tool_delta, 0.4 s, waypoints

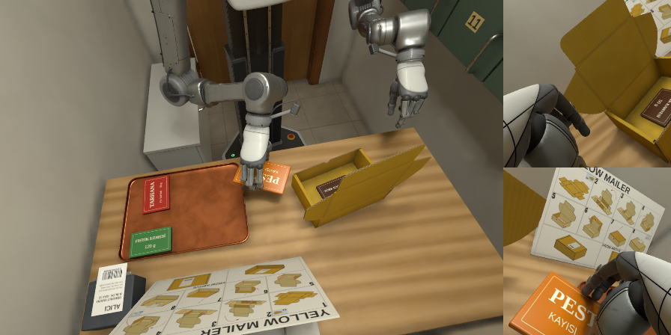R -12 609 356, 7 100 -5, -33 -2 -94, 78, tips 10 -2 135, 25 91 136, 6 94 135, -11 86 132. L 380 565 504, 1 98 -20, -4 20 98, 27, tips 14 -21 134, 16 -81 136, 6 -46 80, -11 -44 71. Base. Camera 751, -6 85 52, 100 7 0

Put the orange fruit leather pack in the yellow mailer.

R604463504506502444485t500518501i500489499m500492499r500500500 L500500500t500500500i500500500m500500500r500500500 B500500500
